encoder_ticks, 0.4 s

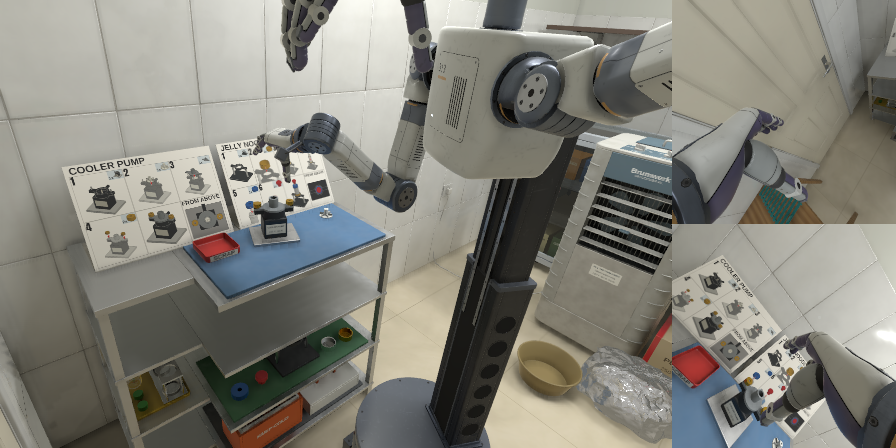R joints 9 -4 -23 121 -67 -100 36, 474 -248 317, 12 -49 -86, 61 -65 45, 96, tips 15 -12 123, 23 106 124, 6 106 125, -10 40 66, -21 39 60. L joints 11 115 19 108 109 -75 25, 442 400 646, 0 0 -100, -100 0 0, 96, tips 15 12 123, 21 -106 124, 4 -106 125, -13 -107 122, -28 -104 102. Torso joints 900. Camera 548 763 676, -22 -86 -47, -97 22 6
2146,2004,1788,3424,1290,907,2460,96,15,-12,123,23,106,124,6,106,125,-10,40,66,-21,39,60,2174,3353,2260,3281,3285,1198,2337,96,15,12,123,21,-106,124,4,-106,125,-13,-107,122,-28,-104,102,900

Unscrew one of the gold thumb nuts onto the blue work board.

2156,2014,1967,3430,1398,850,2520,96,15,-12,123,23,106,124,6,106,125,-10,40,66,-21,39,60,2175,3352,2260,3282,3284,1197,2337,96,15,12,123,21,-106,124,4,-106,125,-13,-107,122,-28,-104,102,901
